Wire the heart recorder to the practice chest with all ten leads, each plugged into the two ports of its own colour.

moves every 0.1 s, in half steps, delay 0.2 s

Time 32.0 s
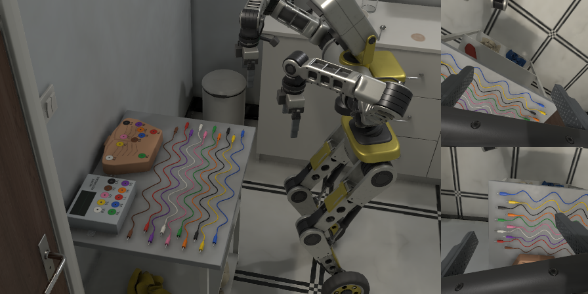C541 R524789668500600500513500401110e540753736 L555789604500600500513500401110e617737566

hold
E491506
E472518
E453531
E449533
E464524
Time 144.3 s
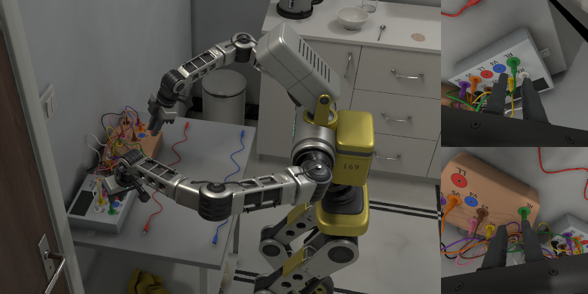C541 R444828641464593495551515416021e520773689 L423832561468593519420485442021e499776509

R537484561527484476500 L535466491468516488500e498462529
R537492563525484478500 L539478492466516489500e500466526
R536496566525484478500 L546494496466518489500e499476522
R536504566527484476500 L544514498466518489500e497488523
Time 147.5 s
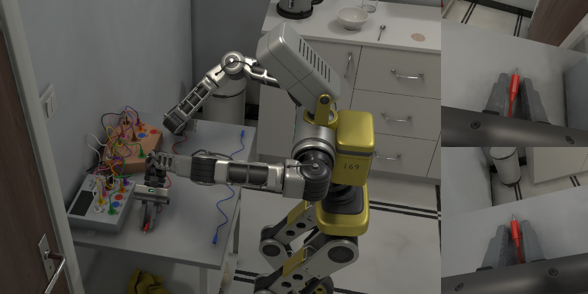C541 R470860690515564576598500480021e513786680 L445860558486564425402500519020e492790551

hold
hold
R496504503
R496496503495502505500 L496498501507498503500
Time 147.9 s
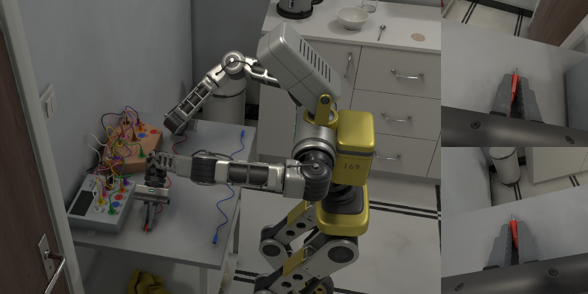C541 R470860690515564575598500480010e513786681 L445860558486564425402500518010e492790551

R496484501489504510500 L496490501513494504500
R498468498484510514500 L498476500519488507500
R500456498480514517500e523460535 L502466502526486510500
R498450498477514519500e525458537 L500460502528484512500
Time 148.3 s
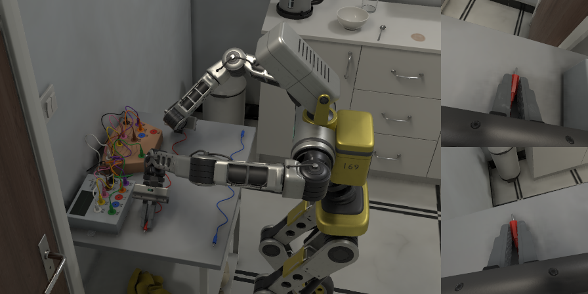C541 R470858690514569571597504478010e515785683 L444859558487569428401497515010e492788549

R497448494477516519500 L498460502530482510500
R495450493477516519500 L498458502530482510500
R493450493477516519500 L499460504530482512500e509462450
R491450491475516522500 L497460505530482512500
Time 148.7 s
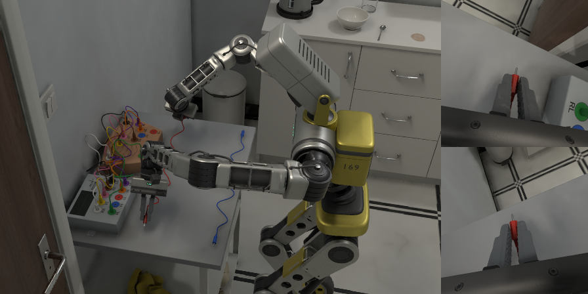C541 R469848689510581557593513465010e520776691 L444850559488581443401487501010e492780539

R488450490475516522500 L495460507530484512500
R486452488477516521500 L495460507530484512500
R484454486477516521500 L493460507530482512500
R481456482475516520500 L492462511530482510500
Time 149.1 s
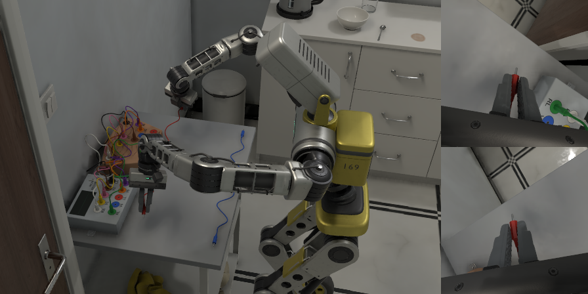C541 R467837687502591540585520452010e527771698 L444842560486591461403479485010e494773528

R477458479475516520500 L490464514530482510500
R474462475477516521500e513488508 L484470518530482512500
R470468472477516521500e509490505 L479476523530484512500
R466474471475516522500 L476488528530484512500
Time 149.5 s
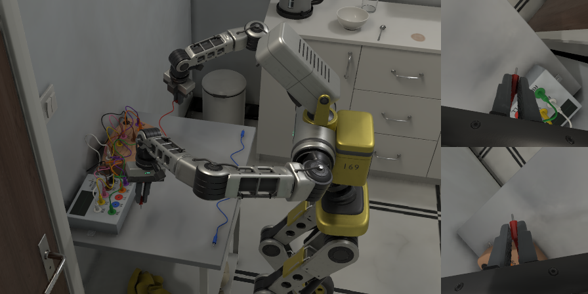C541 R463827683491597523575522438010e531769702 L441833563483596480409477466010e497770520

R463484469475516522500 L472500528530482512500
R463496465477516521500 L472512528530482512500
R461506465477516521500 L473516526532482512500e502518484
R463518467475516522500 L475520526532484512500e503518481
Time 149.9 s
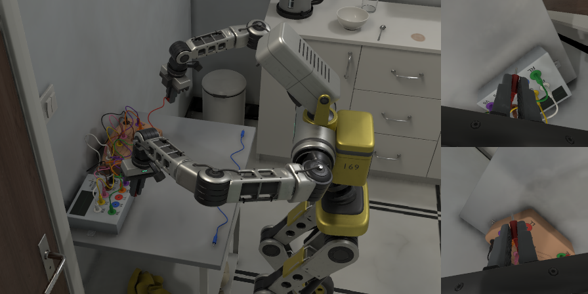C541 R455822676477597508563521425010e533769703 L436832569475597499416478450010e498772516

R466528473475516522500 L475522524530484512500e502522484
R470536476477514521500 L473524524530482512500e502524486
R473540482477514521500 L473524522530482512500
R478544485475516522500 L473522522530482512500
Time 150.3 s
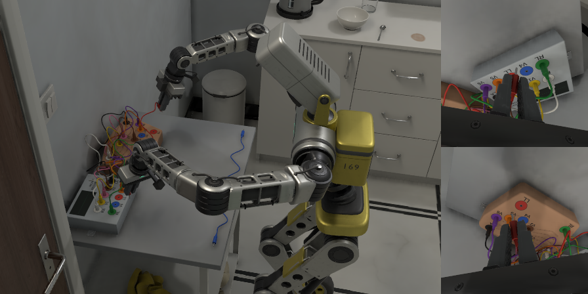C541 R447827670462592494551515415010e533773704 L430836574466592517425485435010e498776512

R482546488475516522500 L473520522530484512500
R487544492478514519500 L475518520526486512500
R489536493482512515500e512518510 L478512517524486511500
R492526497488508512500 L484508514517490508500
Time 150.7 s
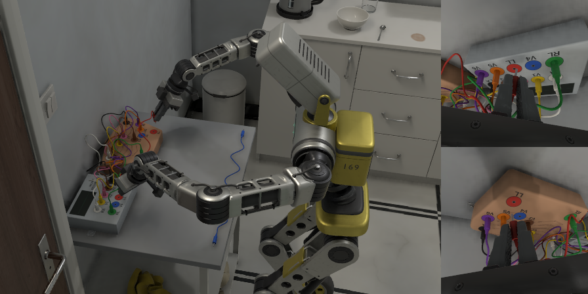C541 R443836667447583483539506408010e535780708 L424841579455583532436494424008e498782510

R496518499491506509500 L487506508511494505500
R498510500 L493502505
R500504500498500500500
L500500500500500500500
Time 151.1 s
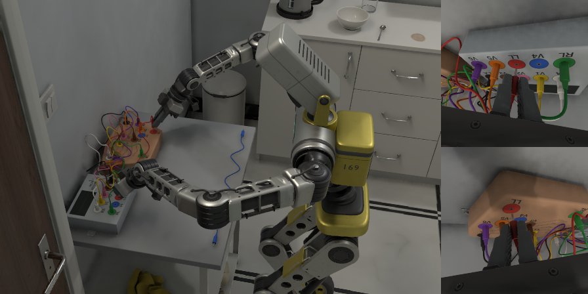C541 R441842666440577480533501405010e537784710 L421842581449577537441500419010e498786509

hold
hold
R498504500 L500506498503500504500
R498508500 L502512498505500507500
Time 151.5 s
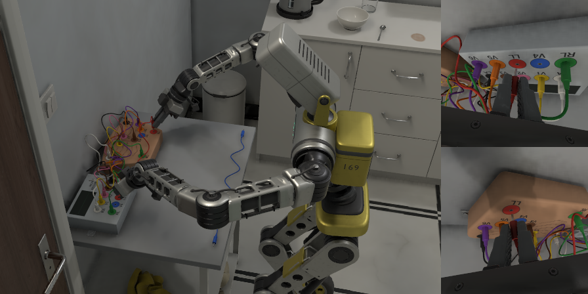C541 R441842666440577479533500406010e537785710 L421842581448577538441500419010e498786510

R500512500 L502514500505500505500
R502512500 L500512500
R502514500 L500512500
R500514500 L502514500
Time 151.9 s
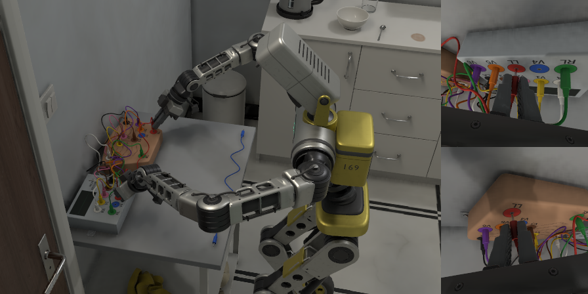C541 R441844666440577479533500406010e537785710 L421845581446574540441500419010e499788508

R500512500 L502512500
hold
hold
L500512500
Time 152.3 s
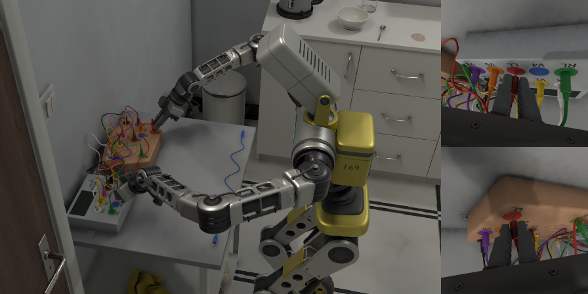C541 R441845666439576479533500406010e537786710 L421846581445573540441500419010e499788508

L500514500
L500516500
L500518500
L500508500
L500500500
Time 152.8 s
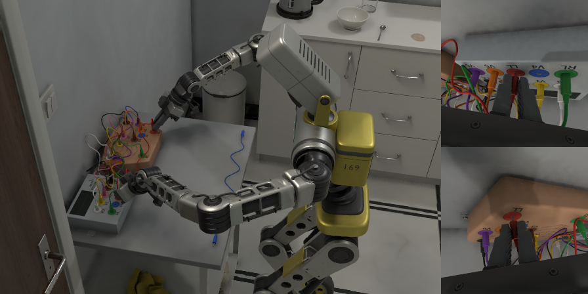C541 R441845666439576479533500406010e537786710 L421846581445573540441500419010e499789508

hold
hold
L500500500500500498510
L500500500500500500506
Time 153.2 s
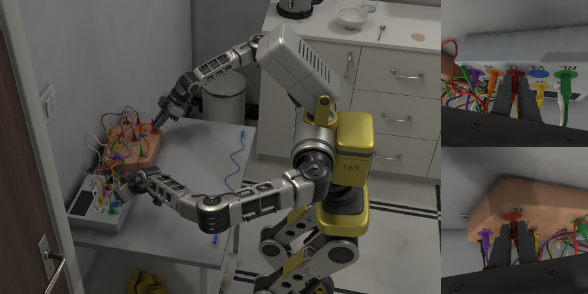C541 R441845666439577479533500406011e537786710 L421846581446574540441500419010e499789508

L500498500500500500500
hold
L498498500
L498496500
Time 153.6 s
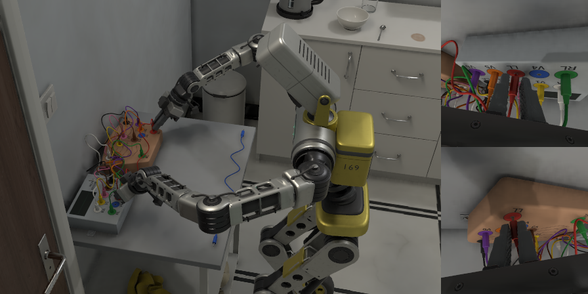C541 R441845666439577479533500406011e537786710 L421846581446574540441500419016e499789508

L498494500e498492502
Le500488502
hold
hold
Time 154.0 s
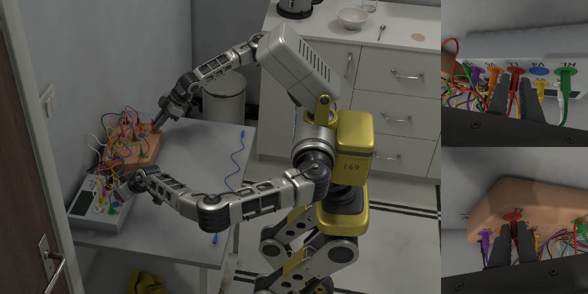C541 R441845666439577479533500406011e537786710 L421845581446574540441500419016e499788508

hold
L500500500500500500484
hold
hold
hold
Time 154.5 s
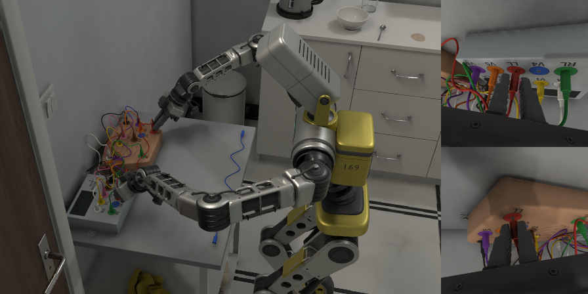C541 R441845666439577479533500406011e537786710 L421845581446574540441500419012e499787508

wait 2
R500516502502500498500 L500514498498500498500
R502528502501500496500 L502524498497500496500
R502536502503500493500 L504536497495500495500
R505542503503500490500 L505544495495500493500
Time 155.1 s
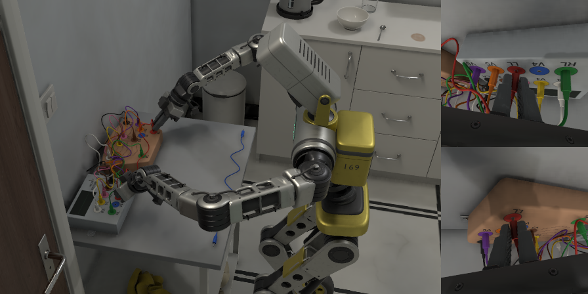C541 R441846666439576479533501406011e537786710 L421845581446574540441500419010e499787509

R505544503 L505544495
R505540503 L503540495
R502522502503500493500 L504524497495500493500
R500512502501502496500 L502512498497500494500
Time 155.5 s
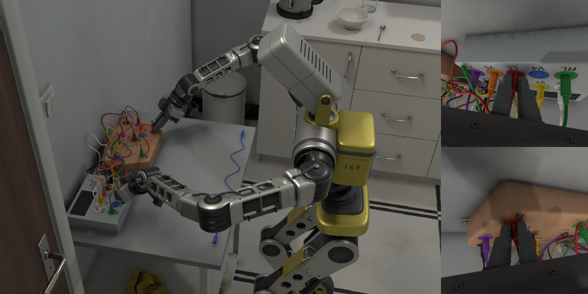C541 R441847666439577479533500406011e536787709 L421847581446574540441500419010e498788509

R500504500502502498500 L500504500498498498500
R498496500502500500500 L500496500
L500494500500500500500
R498496500500500500500
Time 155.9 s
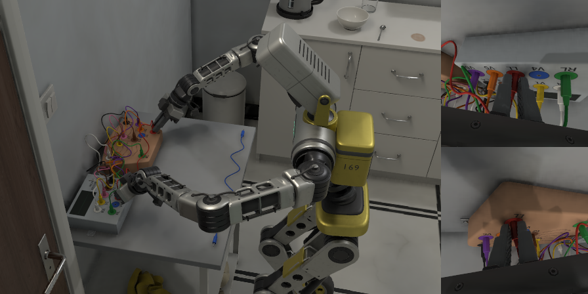C541 R441847666439577480532501405011e536787710 L421847581446574539442500419010e499788508

hold
hold
R498496500500500502510 L500494500500500502510
hold
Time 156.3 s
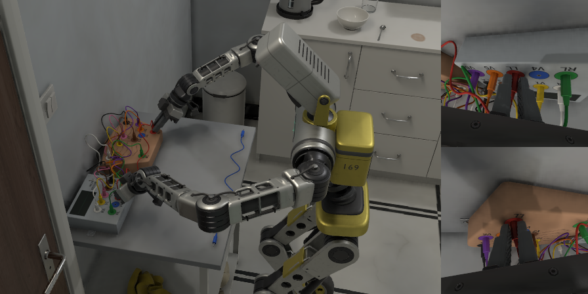C541 R441847666440577479533500406011e536787709 L421847581446575539441500419010e499788508

hold
hold
R504494499502498498500 L504496497496502499500
R508480503507496493500 L507482495491504495500
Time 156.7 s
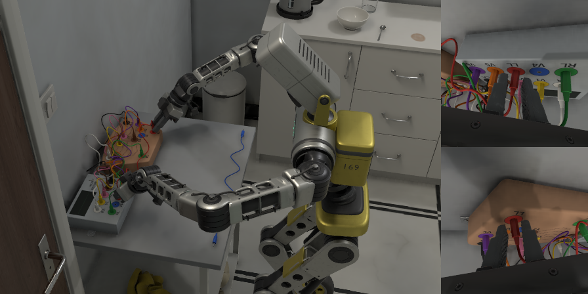C541 R441846666439577479533501406021e536787709 L421846581446574539441500419020e499788508

R517464504512492488500 L515464490485508492500
R525452505518488485500 L522452487479512491500
R536444509522486483500e504454497 L534444481472516490500
R546444512523484481500 L543444478470518488500
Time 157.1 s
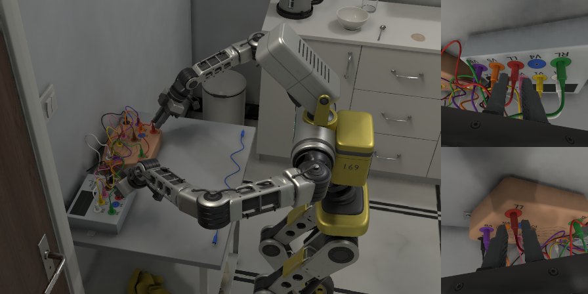C541 R443841667445582482537505407021e536784709 L423840580450579535438496422020e499785508

R554448511525484478500 L551450475470518488500
R560456510525484476500 L557458472470516486500e512454496
R564462509523484479500 L561464471468516486500
R568470512523484479500 L565470471468518488500
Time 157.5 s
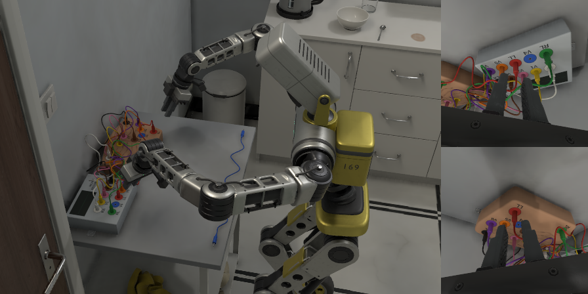C541 R454829669459591492549515414021e538775709 L433829575461589523427485433020e500776507

R572476512525484478500 L568476470468518488500
R574482512525484478500 L570482468468516486500
R574488512525484478500e514478502 L570488470468516486500
R574494512525484478500e512478500 L570494470470516486500
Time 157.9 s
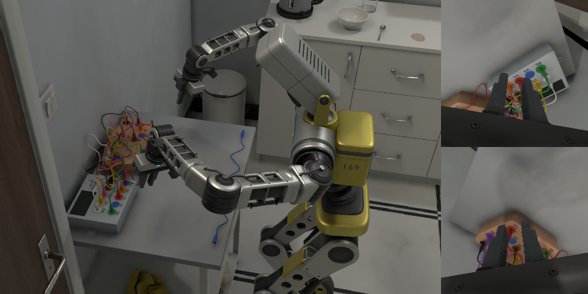C541 R469823671474596505562521424021e541770710 L447822568471596505418478447020e503768506

R576498511525484478500 L572500470470516486500
R576504511525484478500 L572504470468516486500e508478501
R576510511525484478500 L573510471468518486500e507480503
R574514510525484478500 L571514472470518488500e503486506
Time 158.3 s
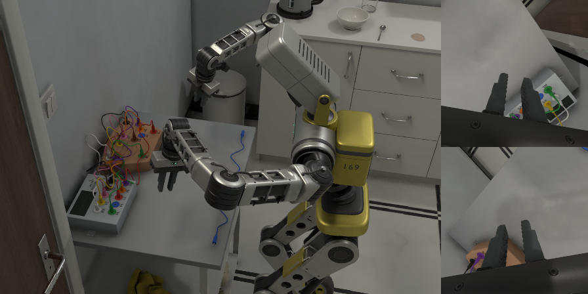C541 R485822674488597521574523437021e545766711 L463821562480597486410476463020e505763505

R572520510523484479500 L568520470470516488500
R572526508523486477500 L567526472468516486500
R570532510525486476500 L565532475468518486500
R564538509525484478500 L563538475470518486500
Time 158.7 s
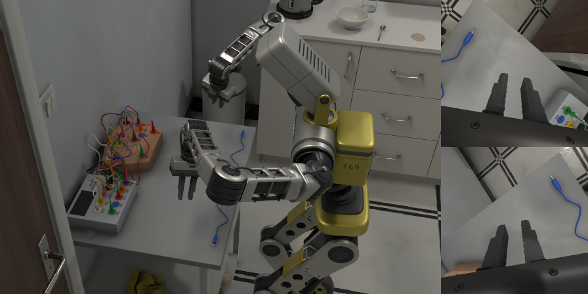C541 R502825676499593538584521451021e546765711 L478825555485593466404478481020e506760506

R560544508525484478500 L557546476470516488500
R555552506525484478500e465510479 L552552481468516488500e472516546
R545560506523484479500e456514472 L544558484468516486500e470520557
R537564505523484479500 L536566485470516486500
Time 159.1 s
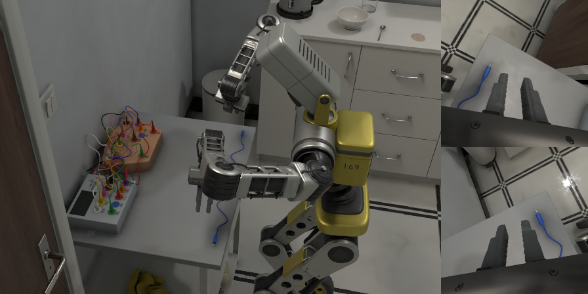C541 R515834678508583555592515465021e542767710 L491834550488584446401484498020e503762511

R527564504522486481500 L527566488472516488500
R516558502520486483500 L517560494476514489500
R508548501516488486500 L508548499481512493500
R502536500511492490500 L504536499485508494500
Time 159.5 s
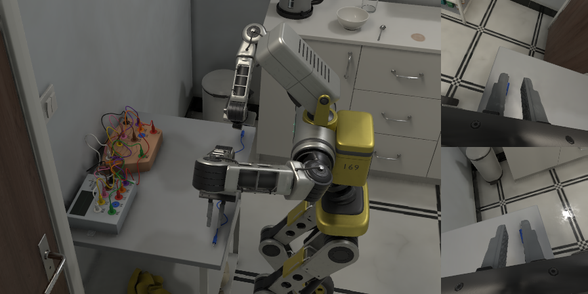C541 R523847679512570570597505477021e531772703 L498847547488571430401495513020e496769524

R500522500505496495500 L502522500492504497500
hold
R502502500 L500502500
R502500500500500500500
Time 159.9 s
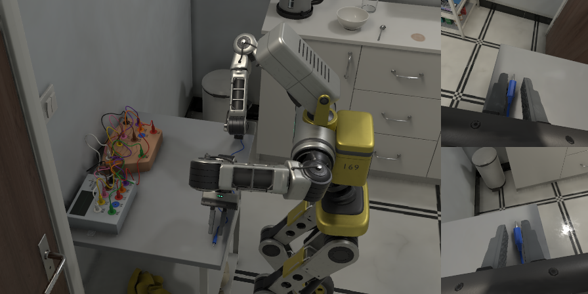C541 R523854679513564576599501483021e524778697 L499854547486564425402500518020e493776532

R500500500
R500508500 L498508500
R500526500500502498500 L498524500
R498534500 L498534500
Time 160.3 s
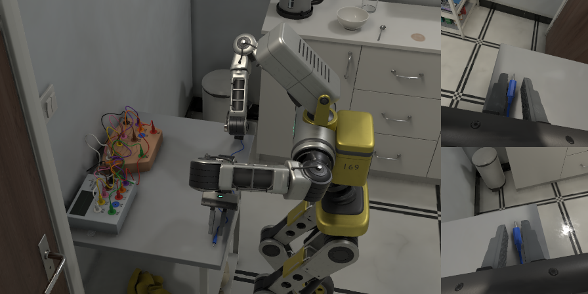C541 R523854679513564576599501483021e524778697 L499854547486564425402500518020e493776532

R498530500 L500530500
R500518500 L500518500500502500500
R500508500
hold
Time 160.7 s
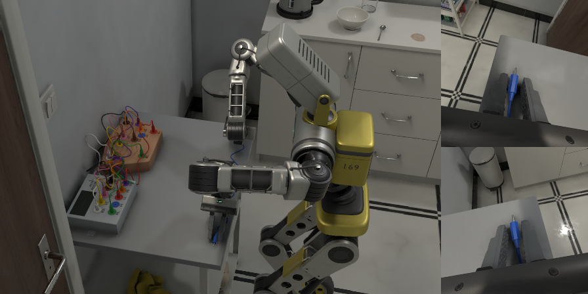C541 R523860679514564576598500482020e522782695 L499860547486564425402500518020e492780533

hold
R500506500498500500480 L500504500502500500480
hold
hold
hold
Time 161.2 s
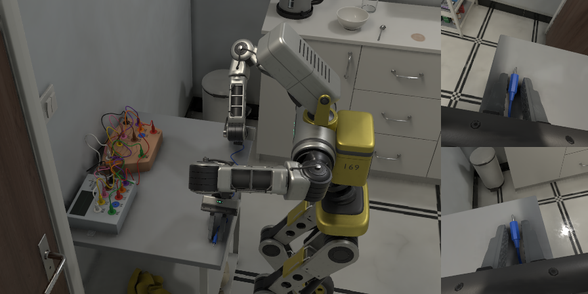C541 R523860679514563576598500482020e522783695 L499860547486564425402500519020e492780534

hold
hold
hold
hold
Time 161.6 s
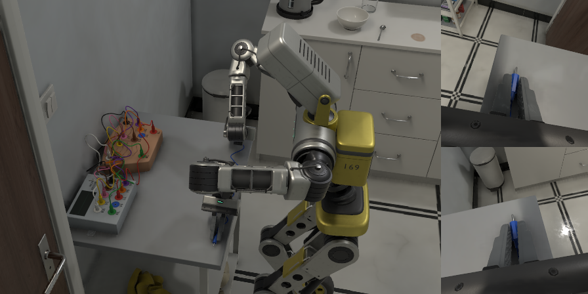C541 R523860679514563576598500482011e522783695 L499860547485564425402500519010e492780534

R500498500496504503500 L498498500504498499500
R500486500493508507500 L498488500508494503500
R496468499492512513500 L496470501513490506500
R493452497491516520500 L496454503518488510500e513456462
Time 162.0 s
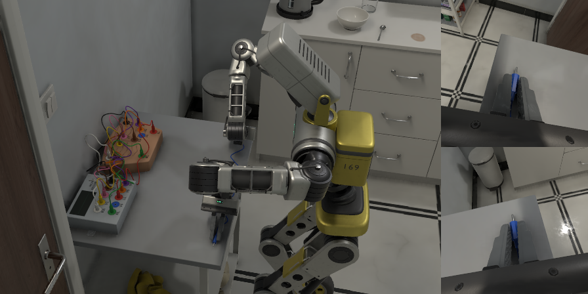C541 R523860679515565575598501480011e523783695 L499860547486566426402500518010e492780533

R487442496487520524500 L490448503522486511500e518452455
R479440493485522524500 L484446504524482513500e523456446
R468444488485522524500 L477446507526482512500e526460444
R462448487488524526500 L471448508526482512500
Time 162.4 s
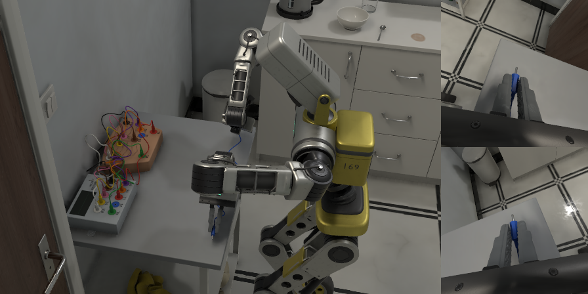C541 R521849678513573567594513467011e529776702 L497850548488575435401490507010e495772525

R456454486488524526500 L463452511524482513500
R449462483486524526500 L457458512524482513500
R443468482486522526500e508480499 L453464513524484513500
R441472482486522526500 L450470515526484512500
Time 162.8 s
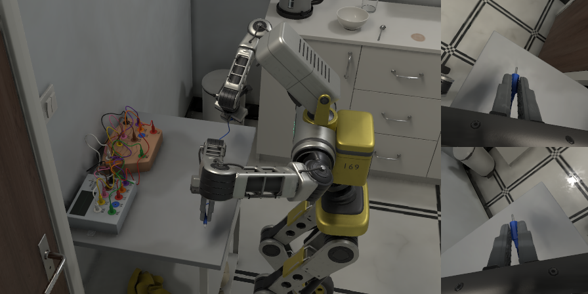C541 R512838675509582557582526450011e535769706 L490839550488585448402481491010e501765513

R439478480486522526500 L446476516526482512500
R437482481486522526500 L444482516526482512500
R437486481486522526500 L442486516524484515500
R437490481486524526500 L442488518524484515500e506502487
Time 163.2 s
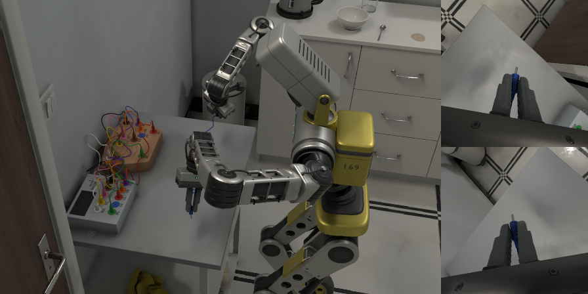C541 R499833671501589546566534433011e536766705 L479833553486592464407476474010e505763506

R435494481486524526500 L442492518526482512500e505504489
R435496481486522528500 L442496518526482512500e503506492
R435498481486522528500 L442500518526482512500
R435502483486522526500 L442502518526482514500
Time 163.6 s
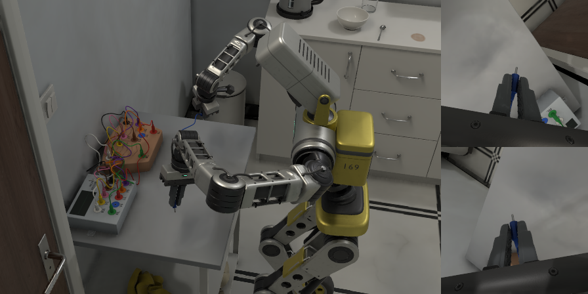C541 R485831667491592537546537419011e534766703 L467831557481596479414473457010e506764503

R433504483486522526500e484504486 L440504519526484514500
R433506483486522526500 L442506518524484513500
R435506483486522526500 L442508518524482513500
R435508485486522528500 L442512520526482514500
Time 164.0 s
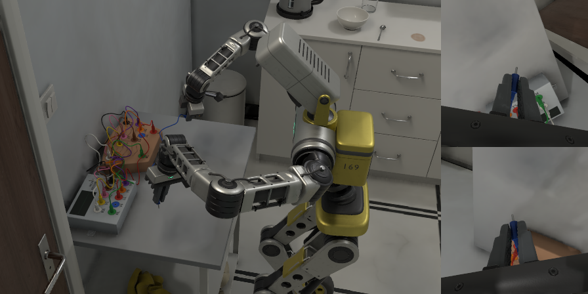C541 R471831663478593530524535409011e530768700 L454831561473596495423475441010e505768502

R436512487486524528500 L442512520526484514500
R436514487486524526500 L444514518526484512500
R434516489486522526500 L444516518526482512500
R434518491486522528500e484518484 L444520520526482514500e493518505
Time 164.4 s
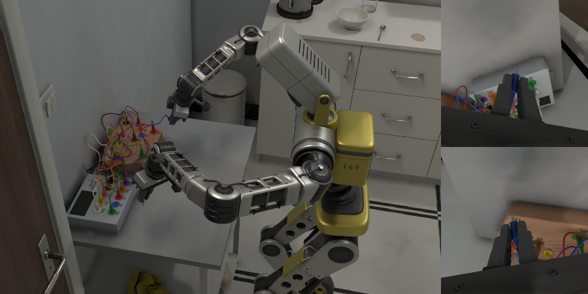C541 R457833660465590525501527404011e526771697 L441834565463593509434481428010e504772502

R436520493486522528500e484518484 L447520522526484514500
R437522497486522526500e484524484 L447522522526484512500
R442522502485520524500e484526484 L450522519524484513500
R449520507487518522500 L458520518520484511500
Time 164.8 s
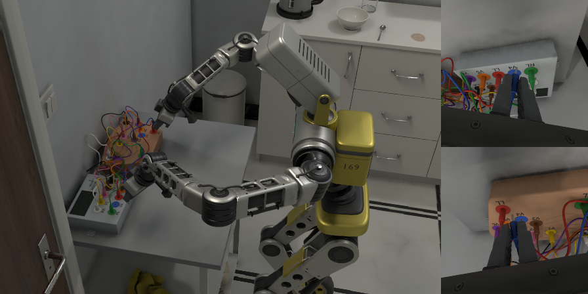C541 R443837658451584523480515403011e522775693 L429838569453586521446490417010e502777504

R461516510491516520500 L468514517516488510500
R473512508494512513500 L475510512513492506500
R482506505495506509500 L485506506508496503500
R492502503
